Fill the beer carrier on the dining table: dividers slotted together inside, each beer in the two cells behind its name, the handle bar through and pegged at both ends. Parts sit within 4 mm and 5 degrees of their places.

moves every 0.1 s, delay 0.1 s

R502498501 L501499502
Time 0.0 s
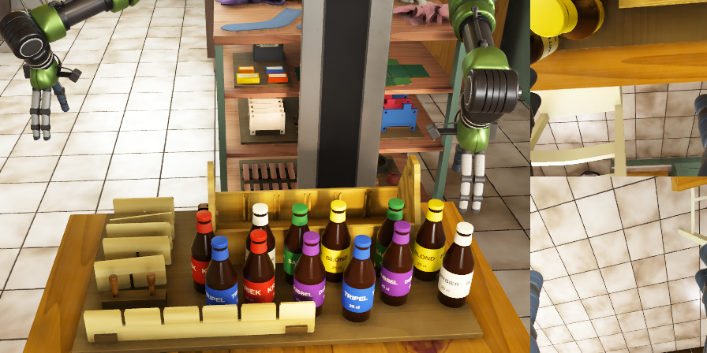C531 R380664593500600500490500400126t500425646i512574647m488574647e445576621 L597663519500600500509500600126t500575645i512426647m488426647e603577582

R502494501 L501494498502504501500
R502487501 L500486493505509502500
R501481502499501500500 L500479488506515502500
R501477501499503499500 L500478486504519502500
R501478501500507499500 L501480485500522502500
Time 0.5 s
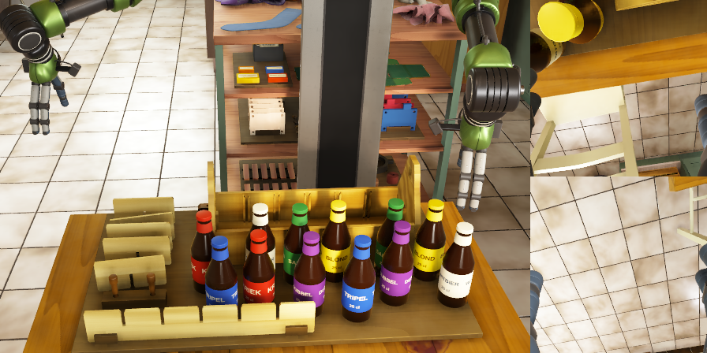C531 R380659593500600500490500401126t500425646i512574647m488574647e446578622 L597659516499600505521495598126t500575645i512426647m488426647e603569576

R500482501500512499500 L502484485497522501500
R498487501500517499500 L504488485495522500500
R497492500500520499500 L505490486495522499500
R496495499500522499500 L505492488495521498500
R497496498500523499500 L506493491495520498500
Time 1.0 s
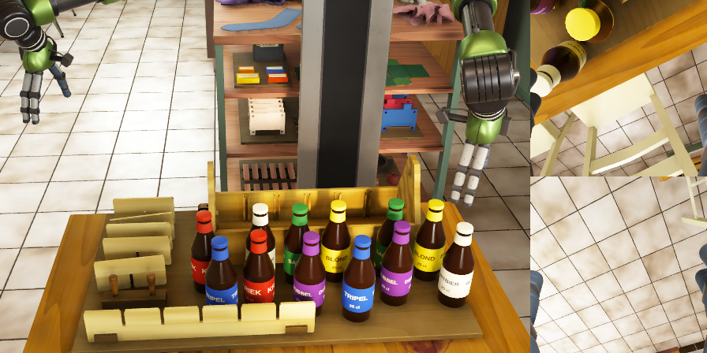C531 R379654592502600499468500405126t500425646i512574647m488574647e443576622 L598653508499600501553499585126t500575645i512426647m488426647e600563571

R497496497500524500500 L507495495494520498500
R499495496500523500500 L507495502494520498500
R501495494500523501500 L506495509494519499500
R502494492499523502500 L504494518495519499500
R503494489499523503500 L502494527495519499500
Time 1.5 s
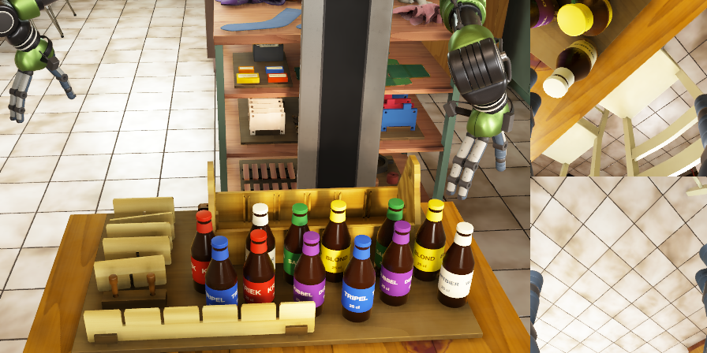C531 R377653590501600499437500422126t500425646i512574647m488574647e435566619 L600651507501600493576504565126t500575645i512426647m488426647e600576582

R505494486500523503500 L499494536496520499500
R507493483500523503500 L497494542498519500500
R509493481500523502500 L495495544499519500500
R513495480501523501500 L494496543500518500500
R516495478502523501500 L494497541501518499500
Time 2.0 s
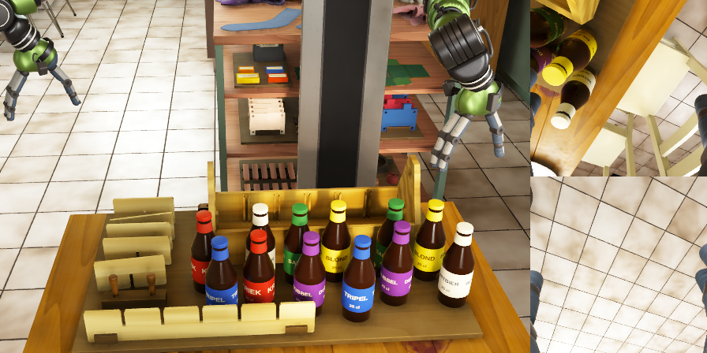C531 R379651582497600500414497449126t500425646i512574647m488574647e434563618 L598649523498599489591506540126t500575645i512426647m488426647e601593605

R520495477502523500500 L495497538502518499500
R522495476502523500500 L496497534502517499500
R524496475502522499500 L497497531502517499500
R526496474502523499500 L497497529502517499500
R527495474501523499500 L498497528502517499500
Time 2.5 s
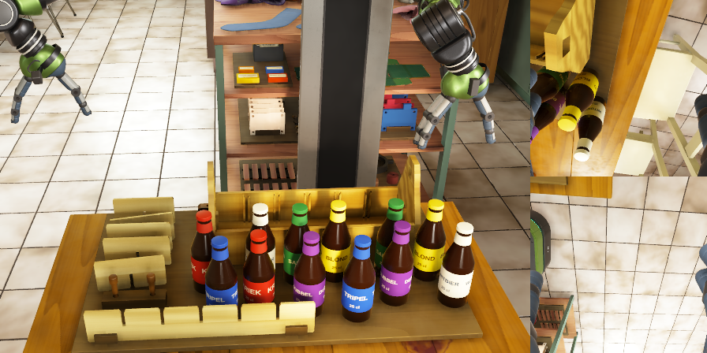C531 R387650571497600505402498482126t500425646i512574647m488574647e437564614 L596648538497600492599504514126t500575645i512426647m488426647e603600622

R530495476500523499500 L499497527502517499500
R532495479499522500500 L499497526502518499500
R535496482499521500500 L499497526502518499500
R537496484498520500500 L499497526501518499500
R537495484498519500500 L499496526501519499500
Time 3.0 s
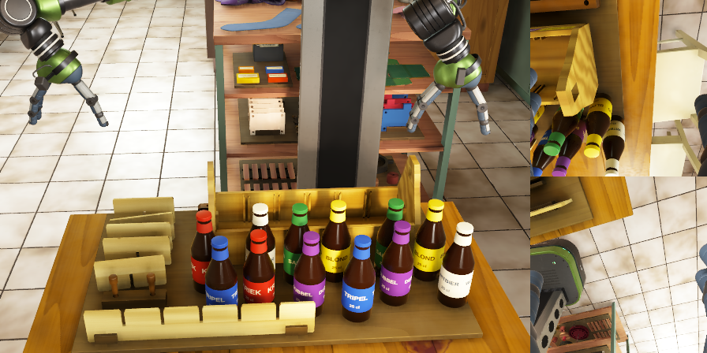C531 R400648561500600506401499516126t500425646i512574647m488574647e447574615 L595646550497600496599502487126t500575645i512426647m488426647e605603635

R535495484498518500500 L500495525501519500500
R532495481498517500500 L499495525501520500500
R530496479498517500500 L499495524501520499500
R527496477498517500500 L499494523501520499500
R526496476498517501500 L500494521501520499500
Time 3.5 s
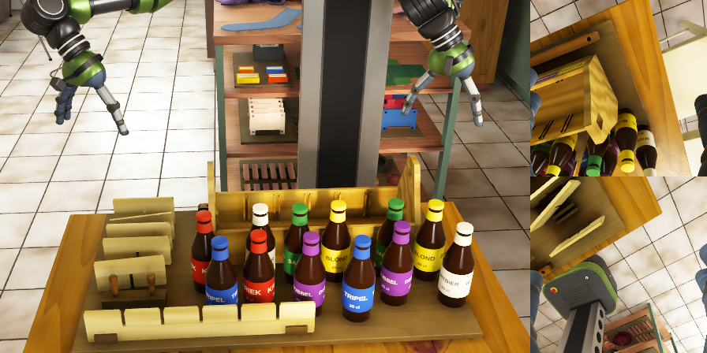C531 R415646552500600503409499542126t500425646i512574647m488574647e459584619 L594644561498600498591501459126t500575645i512426647m488426647e609604648

R524495475498517501500 L500494519501520499500
R523494475498518501500 L500494518501520499500
R522493476498519500500 L500494517500519500500
R522494477499520500500 L500494515500519500500
R520493479499521500500 L500494512500518500500
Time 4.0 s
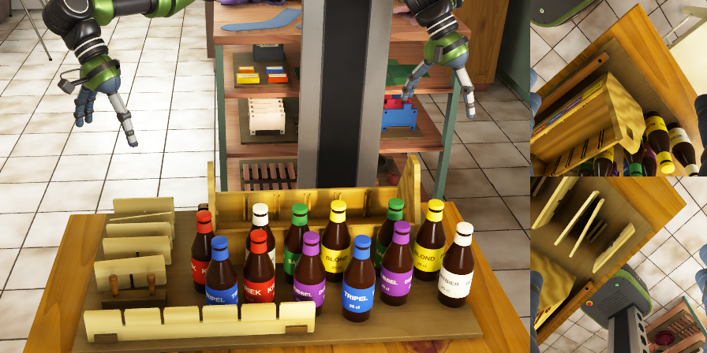C531 R424644541500600501424499565126t500425646i512574647m488574647e466588619 L593642568499600499574501433126t500575645i512426647m488426647e614604658

R518493480499522501500 L500495510500518499500
R517493481499522501500 L500496508500516499500
R516493483499521501500 L500497506500513499500
R514493485499521500500
R512494488499520500500
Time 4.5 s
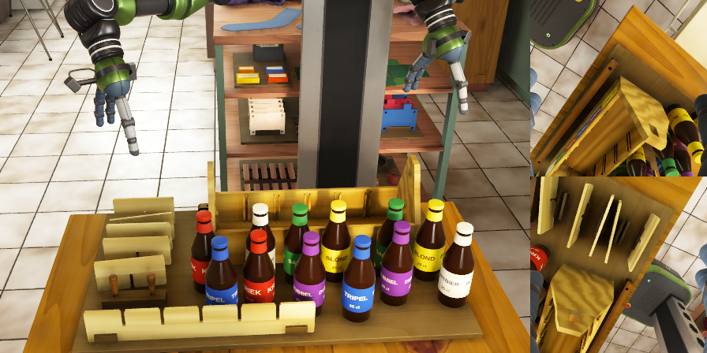C531 R432642532500600500449499586126t500425646i512574647m488574647e472590618 L593640572500600500556500417126t500575645i512426647m488426647e617603664

R510495490499519500500
R508496493500516500500 L501500501
R507497495500513500500
R504497497500510500500
R503498499
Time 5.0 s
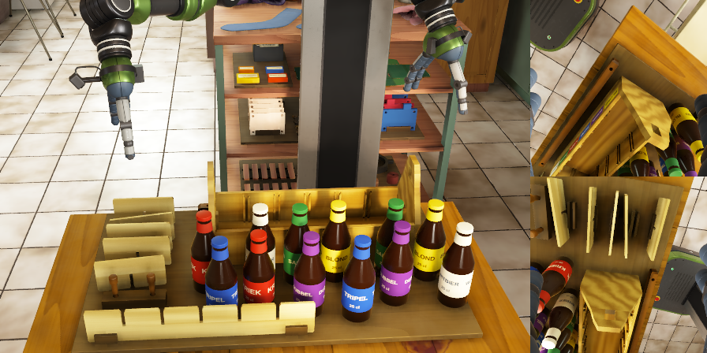C531 R436640528500600500473500596126t500425646i512574647m488574647e475591619 L593640572500600500555500417126t500575645i512426647m488426647e617602665

hold
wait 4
R501498502 L501499502
hold
hold
hold
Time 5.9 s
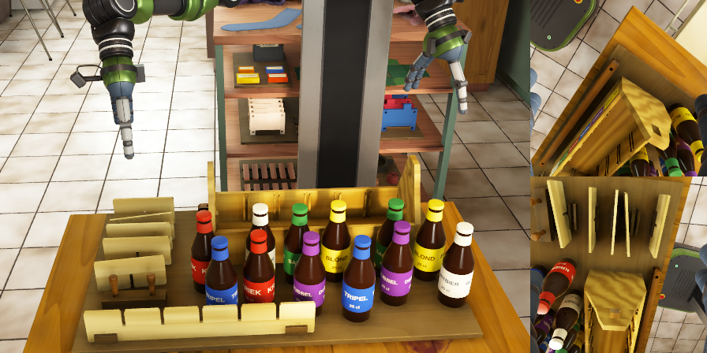C531 R436640528500600500476500597126t500425646i512574647m488574647e476592619 L593640572500600500555500417126t500575645i512426647m488426647e617602665

hold
L501500501 B502496501
B506489503
B512479506
R497502500500501500500 B517469509
R495503499 B521461511
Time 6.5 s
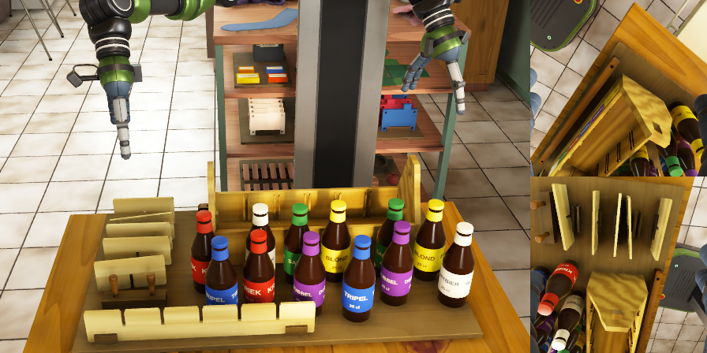C531 R434639525500600500475500597126t500425646i512574647m488574647e472592616 L591640571500600500556500417126t500575645i512426647m488426647e612602663

B525455513
B528449514
B530445515
B531443516
B532443517
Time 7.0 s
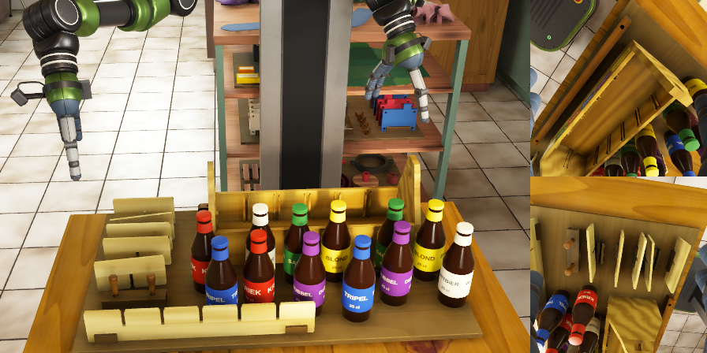C531 R413640507500600500471500596126t500425646i512574647m488574647e448592600 L568640560500600500560500420126t500575645i512426647m488426647e586602654

B531444516
B530446515
B528450514
B524455513
B520462511
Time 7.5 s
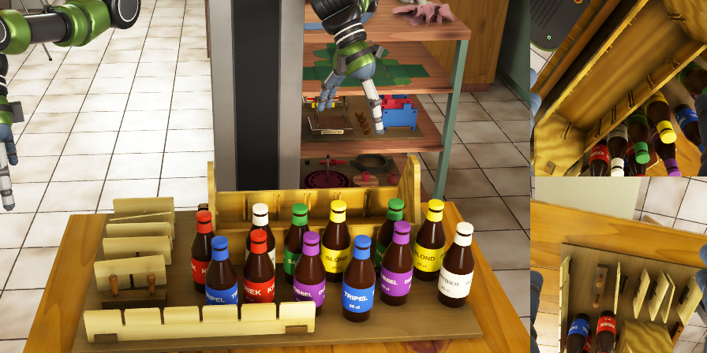C531 R392640484500600500465500594126t500425646i512574647m488574647e421592579 L543640547500600500565500424126t500575645i512426647m488426647e556602642

B516470509
B512480506
B506489503
hold
hold
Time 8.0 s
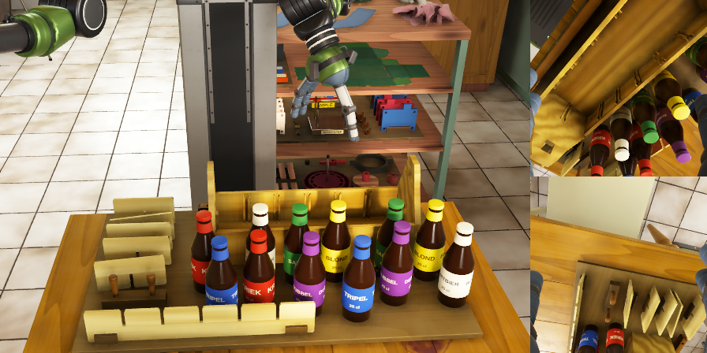C531 R382640473500600500463500593126t500425646i512574647m488574647e409592569 L531640540500600500567500426126t500575645i512426647m488426647e541602636

hold
hold
hold
hold
hold
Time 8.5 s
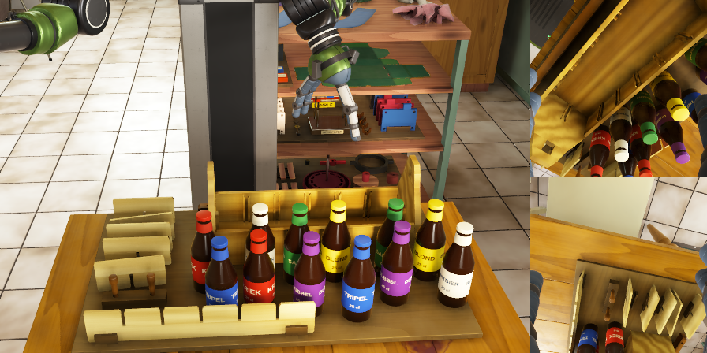C531 R383640473500600500463500593126t500425646i512574647m488574647e409592569 L532640541500600500567500426126t500575645i512426647m488426647e541602635

hold
hold
R504496511500501501500t500503500i500497500m500497500 L496500495500502500500t500497500i500504500m500504500
R507495521500503501500t500512500i500489500m500489500 L488501485500504500500t500488500i500512500m500512500
R511494536499505501500i500489500m500489500 L477502472500507500500t500488500i500512500m500512500
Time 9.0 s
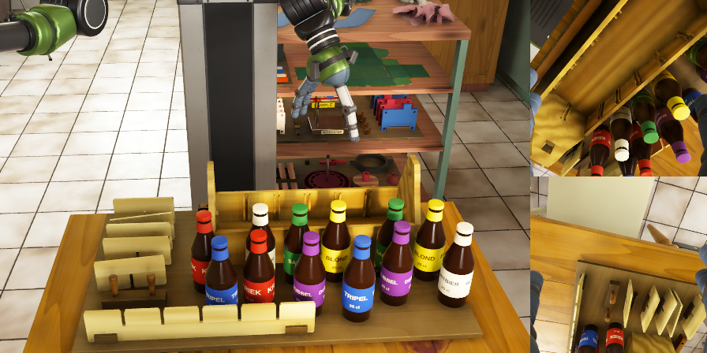C531 R383640474499600500463500593126t500426646i512573647m488573647e409592570 L531640540500600500567500425126t500574646i512427647m488427647e541602635

R514491547499506502500t500511499i500489499m500489499 L469502462500509500500t500489500i500511500m500511500
R516489557499507503500t500511499i500490499m500490499 L463502455500511500500t500489500i500511500m500511500
R518488562499508503500t500511500i500489500m500489500 L461502452499512501500t500489500i500511500m500511500
R518489562499508503500t500512500i500488500m500488500 L460503451499513501500t500489500i500511500m500511500
R518489558500508502500t500513500i500488500m500488500 L460503451499513501500t500489500i500511500m500511500
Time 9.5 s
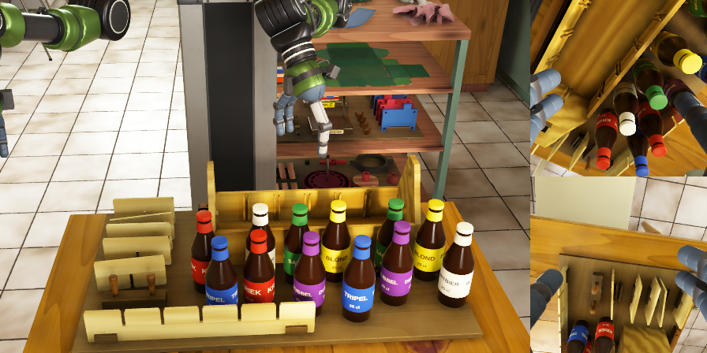C531 R388636494496600498472500596093t500445645i512554646m488554646e417601589 L518641523501600500556500417092t500555646i512446647m488446647e536604617

R514491546500506502500t500512500i500488500m500488500 L459503450500513500500t500489500i500511500m500511500
R510494533500505502500t500512500i500488500m500488500 L459503450500513500500t500489500i500511500m500511500
R505497519t500512500i500488500m500488500 L459503449500513500500t500489500i500512500m500512500
Rt500512500i500488500m500488500 L459503449499513501500t500488500i500512500m500512500
R501499503t500512500i500488500m500488500 L459502450499513501500t500488500i500512500m500512500
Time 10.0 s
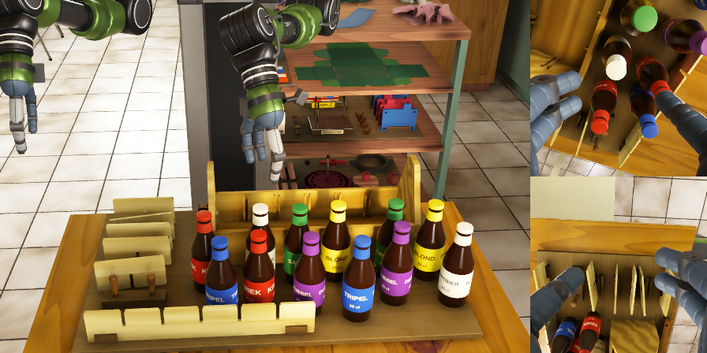C531 R394633512493600498481501598056t500464646i512536647m488536647e424604607 L500643501501600501538500408059t500539646i512463647m488463647e527601595

Rt500512500i500488500m500488500 L459502450499513501500t500487500i500513500m500513500
Rt500503499i500498499m500498499 L460502451499513501500t500496499i500503499m500503499
Rt500510497i500492498m500492498 L460502451499512501500t500489497i500509498m500509498
Rt500502500i500499500m500499500 L461502453499512501500t500496499i500503499m500503499
Rt500509498i500493499m500493499 L464502456499511501500t500489497i500508498m500508498
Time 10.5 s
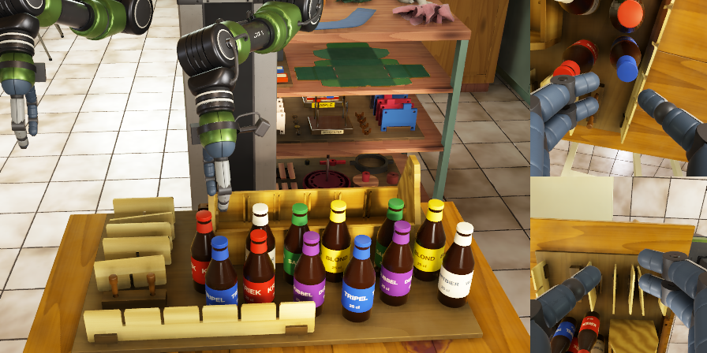C531 R394633513493600498481500598029t500477644i512524646m488524646e425604608 L481645478500600501519501402030t500524645i512477646m488477646e515590573

Rt500498501i500499501m500499501 L472502465499509500500t500501501i500501501m500501501
Rt500504499i500497499m500497499 L480501475499507500500t500497500i500503500m500503500
Rt500496502i500501501m500501501 L490500487t500504502i500498501m500498501
L497499495
Ri500501501m500501501
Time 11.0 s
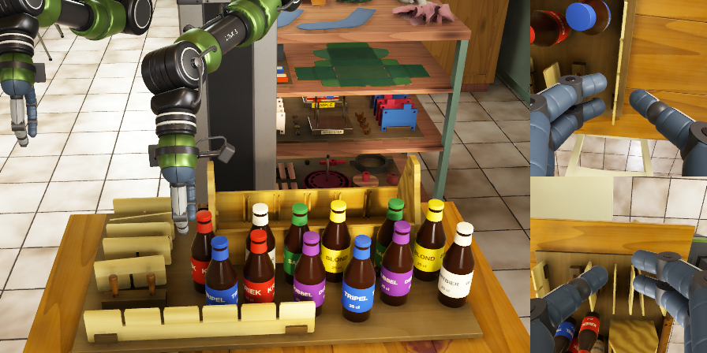C531 R394633513493600498481500598020t500482644i512519646m488519646e425604608 L469646463501600501506500400019t500518645i512482646m488482646e506575557

hold
hold
hold
R501502500e499503497 L501503501e500502499
R501508501e499509497 L501508501e500508499
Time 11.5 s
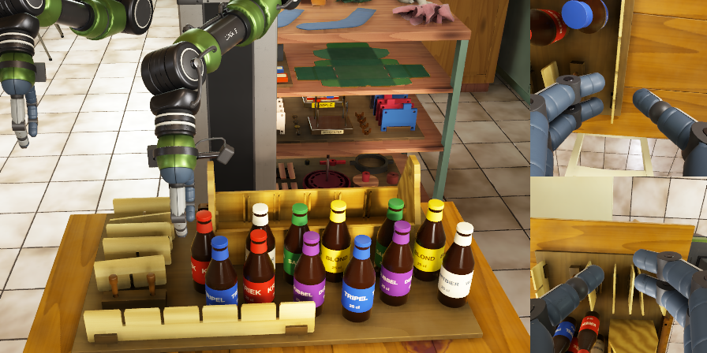C531 R394633513493600498481500598025t500479646i512520647m488520647e425604608 L469646463500600500506500400023t500521645i512480646m488480646e506575557

R501516501e499517498 L501516502e500516499
R501523501e499522498 L501522502e500521498
R501529501e500525500 L501529501e499522497
R501530501e500526500 L501530501e499523497
R501529501e500526499 L501529501e499523497
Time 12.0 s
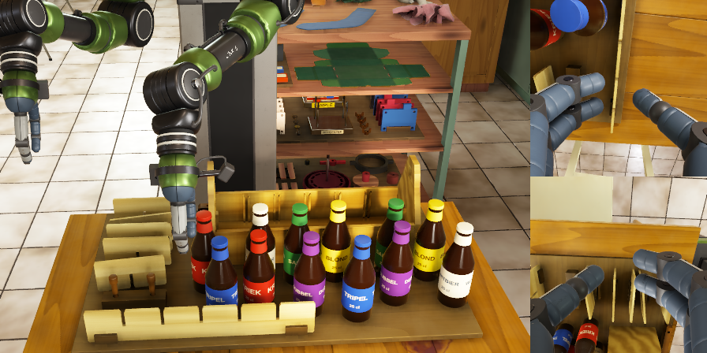C531 R394642513493600498481500598025t500479646i512520647m488520647e425611608 L469655463500600500506500400023t500521645i512480646m488480646e506582557

R501526501e499526499 L501526501e500524498
R501525502e499526498 L501525502e500524498
R501524502e499526498 L501524502e500524499
R501524502e499525498 L501524502e500524499
R501524501e499525498 L501524501e500524498
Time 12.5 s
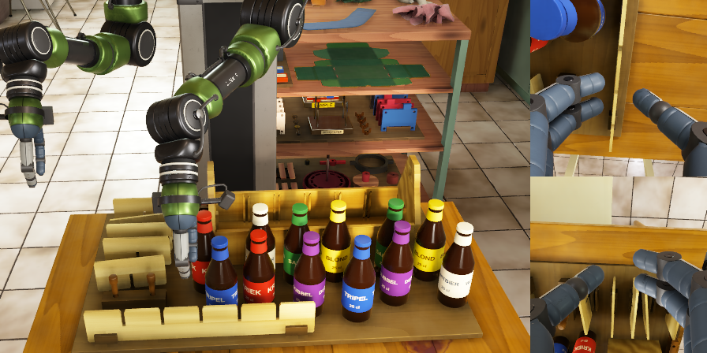C531 R394654513493600498481500598025t500479646i512520647m488520647e425623608 L469667463500600500506500400023t500521645i512480646m488480646e506593557

R501525501e499526498 L501524501e500524498
R501524501e499526498 L501524501e500524498
R501524501e499526498 L501523501e500524499
R501523501e499525498 L501523501e500524499
R501521501e499525497 L501521501e500525499
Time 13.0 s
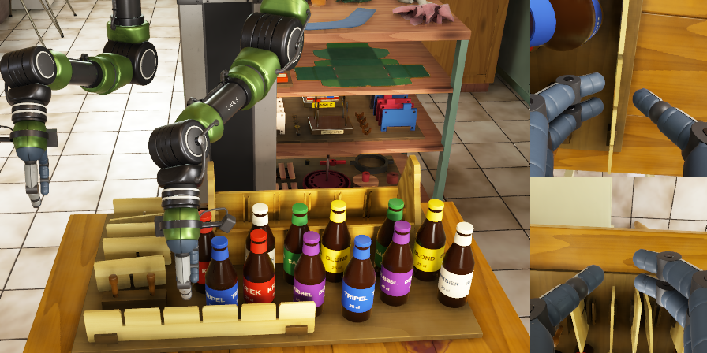C531 R394666513493600498481500598025t500479646i512520647m488520647e425634608 L469678463500600500506500400023t500521645i512480646m488480646e506604557

R501515501e498523496 L501516502e501523500
R501508501
L501502501
hold
hold
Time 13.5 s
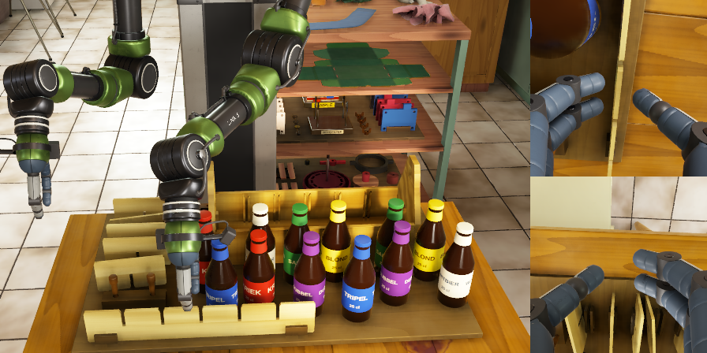C531 R394671513493600498481500598025t500479646i512520647m488520647e425642608 L469684463500600500506500400023t500521645i512480646m488480646e506613557

hold
hold
L500509501500500501500t500495500i500504500m500504500
L500519501
L500524501t500495500i500504500m500504500
L501521501t500495500i500504500m500504500
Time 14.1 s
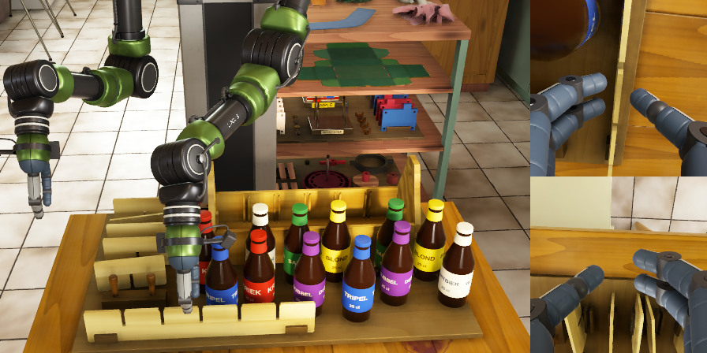C531 R394671513493600498481500598025t500479646i512520647m488520647e425642608 L469687463500600500506500400018t500517646i512483646m488483646e506612556

L501513502t500495500i500504500m500504500
Lt500495500i500504500m500504500
L501502502t500495500i500504500m500504500
Lt500495500i500504500m500504500
Lt500495500i500504500m500504500
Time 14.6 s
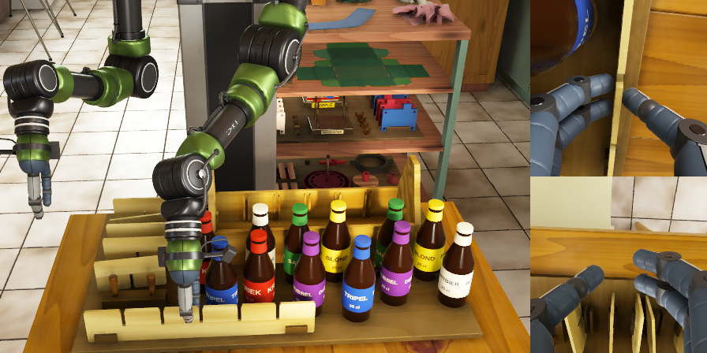C531 R394671513493600498481500598025t500479646i512520647m488520647e425642608 L469693463500600500506500400005t500510646i512488646m488488646e505610554

L501497501t500499500i500499500m500499500
L501491501t500492496i500506498m500506498
L501482501t500484491i500512494m500512494
L501472501t500479488i500518492m500517492
L501465502500500499500i500517492
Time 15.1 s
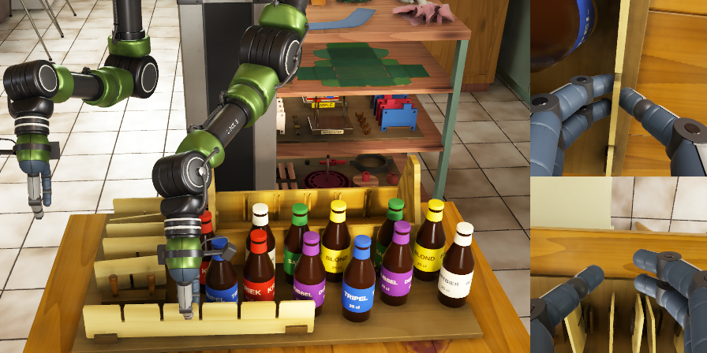C531 R394671513493600498481500598025t500479646i512520647m488520647e425642608 L469690463500600500506500400000t500507645i512490646m488490646e505611555

L501466502m500516493
L501472502
L501483501
hold
L501497501
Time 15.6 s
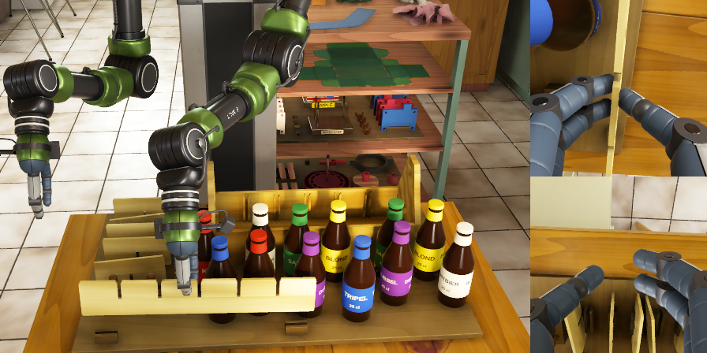C531 R394671513493600498481500598025t500479646i512520647m488520647e425642608 L469678463500600500506500400000t500506645i512490646m488490646e506614558

hold
hold
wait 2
L501490501
L501479501500499500500
L501463501500498500500
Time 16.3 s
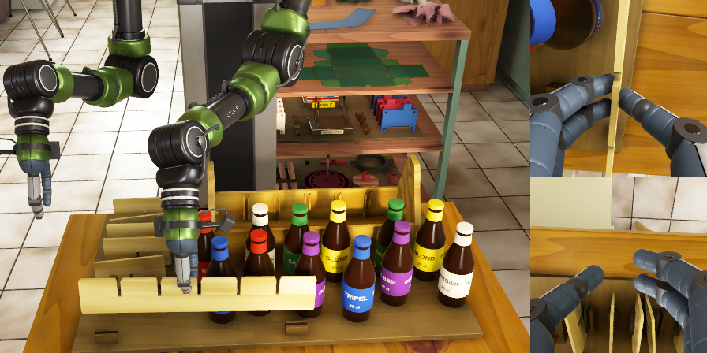C531 R394671513493600498481500598025t500479646i512520647m488520647e425642608 L469677463500600500506500400000t500506645i512490646m488490646e506614558

L501450502501497499500
L501441502501496499500
L503437503501496499500
L507437509501495500500
L513441517502495500500
